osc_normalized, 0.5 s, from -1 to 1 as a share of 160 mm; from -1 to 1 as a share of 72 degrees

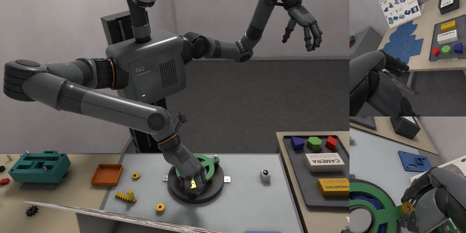R 535 -127 77, 1 -1 -100, 99 16 0, 18, tips 15 31 122, 25 65 125, 6 66 124, -14 43 56. L 371 504 281, 0 0 -100, -100 0 0, 96, tips 17 13 122, 29 -106 123, 6 -107 125, -18 -107 121. Base. Camera 941 -355 663, -73 36 -58, 52 85 -12

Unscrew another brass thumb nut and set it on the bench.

[0.005, -0.002, 0.003, 0.002, -0.006, 0.188, 0.94, 0.002, -0.014, 0.004, 0.000, 0.008, 0.001, 0.000, 0.000, 0.000, 0.000, 0.000, 0.000, 0.000, 0.000, 0.000, 0.000, 0.000, 0.000, -1.00, 0.000, 0.000, 0.000, 0.000, 0.000, 0.000, 0.000, 0.000, 0.000, 0.000, 0.000, 0.000, 0.000, 0.000, 0.000]
